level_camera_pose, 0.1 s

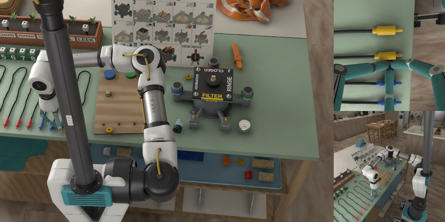R -443 1398 912, -2 100 -1, -61 -2 -79, 6, tips 0 -8 200, 8 5 200, -9 5 200. Base. Camera 1411, -2 82 57, 100 2 0
R389849478498600499439498421006t500500500i500500500m500500500 B500500500

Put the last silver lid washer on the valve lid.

R389850478498600499439498421000t500504498i493496497m506497498
